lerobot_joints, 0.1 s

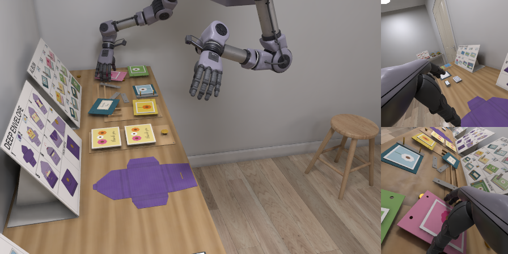R joints 7 39 60 75 -71 -87, 374 -511 19, -6 -5 -100, 53 85 -8, 96, tips 16 -21 119, 26 107 123, 5 108 124, -16 107 121, -42 113 95. L joints -27 6 138 -43 -74 78, 329 401 300, 45 18 -87, -30 -89 -34, 96, tips 15 12 123, 26 -105 124, 5 -106 125, -16 -106 122, -40 -102 103. Torso joints 683. Base. Camera 777 1281 752, -38 -77 -50, -90 43 3
{"right_j1.pos": 7.0, "right_j2.pos": 38.9, "right_j3.pos": 60.2, "right_j4.pos": 74.7, "right_j5.pos": -70.7, "right_j6.pos": -87.2, "right_grip.pos": 100, "right_thumb_x.pos": 15.7, "right_thumb_y.pos": -21.0, "right_thumb_z.pos": 118.8, "right_index_x.pos": 26.1, "right_index_y.pos": 107.3, "right_index_z.pos": 122.8, "right_middle_x.pos": 5.0, "right_middle_y.pos": 107.6, "right_middle_z.pos": 123.7, "right_ring_x.pos": -16.2, "right_ring_y.pos": 106.9, "right_ring_z.pos": 120.9, "right_little_x.pos": -42.3, "right_little_y.pos": 113.4, "right_little_z.pos": 94.9, "left_j1.pos": -27.1, "left_j2.pos": 5.7, "left_j3.pos": 137.6, "left_j4.pos": -43.2, "left_j5.pos": -73.5, "left_j6.pos": 77.9, "left_grip.pos": 100, "left_thumb_x.pos": 15.0, "left_thumb_y.pos": 12.0, "left_thumb_z.pos": 123.1, "left_index_x.pos": 25.9, "left_index_y.pos": -105.4, "left_index_z.pos": 124.4, "left_middle_x.pos": 5.0, "left_middle_y.pos": -106.2, "left_middle_z.pos": 125.3, "left_ring_x.pos": -16.1, "left_ring_y.pos": -106.4, "left_ring_z.pos": 121.7, "left_little_x.pos": -39.7, "left_little_y.pos": -102.0, "left_little_z.pos": 103.2, "t1.pos": 683.2, "forward.pos": 0.0, "left.pos": 0.0, "turn_left.pos": 0.0}

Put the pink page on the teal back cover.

{"right_j1.pos": 7.8, "right_j2.pos": 38.8, "right_j3.pos": 58.6, "right_j4.pos": 75.1, "right_j5.pos": -70.9, "right_j6.pos": -88.3, "right_grip.pos": 100, "right_thumb_x.pos": 15.3, "right_thumb_y.pos": -19.3, "right_thumb_z.pos": 118.9, "right_index_x.pos": 26.9, "right_index_y.pos": 109.8, "right_index_z.pos": 122.2, "right_middle_x.pos": 5.0, "right_middle_y.pos": 110.2, "right_middle_z.pos": 123.2, "right_ring_x.pos": -16.8, "right_ring_y.pos": 109.4, "right_ring_z.pos": 120.4, "right_little_x.pos": -43.0, "right_little_y.pos": 116.2, "right_little_z.pos": 91.9, "left_j1.pos": -27.0, "left_j2.pos": 5.7, "left_j3.pos": 137.6, "left_j4.pos": -43.2, "left_j5.pos": -73.5, "left_j6.pos": 77.9, "left_grip.pos": 100, "left_thumb_x.pos": 15.0, "left_thumb_y.pos": 11.9, "left_thumb_z.pos": 123.1, "left_index_x.pos": 25.9, "left_index_y.pos": -105.4, "left_index_z.pos": 124.4, "left_middle_x.pos": 5.0, "left_middle_y.pos": -106.2, "left_middle_z.pos": 125.3, "left_ring_x.pos": -16.1, "left_ring_y.pos": -106.4, "left_ring_z.pos": 121.7, "left_little_x.pos": -39.7, "left_little_y.pos": -102.0, "left_little_z.pos": 103.2, "t1.pos": 683.2, "forward.pos": 0.0, "left.pos": 0.1, "turn_left.pos": 0.0}
